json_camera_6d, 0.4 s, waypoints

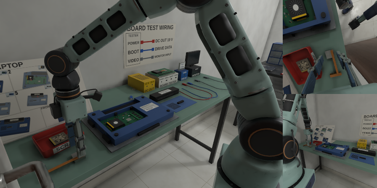R -211 168 563, -3 91 42, 65 34 -68, 54. Base. Camera 440, 3 -91 -42
{"arm": {"position": [-0.211, 0.168, 0.563], "rotation": [0.759, -0.252, 0.600, 0.650, 0.338, -0.680], "gripper": 0.054}, "base": [0.000, 0.000, 0.000]}

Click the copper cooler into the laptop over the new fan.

{"arm": {"position": [-0.212, 0.191, 0.574], "rotation": [0.760, -0.250, 0.600, 0.649, 0.339, -0.681], "gripper": 0.054}, "base": [0.000, 0.000, 0.000]}
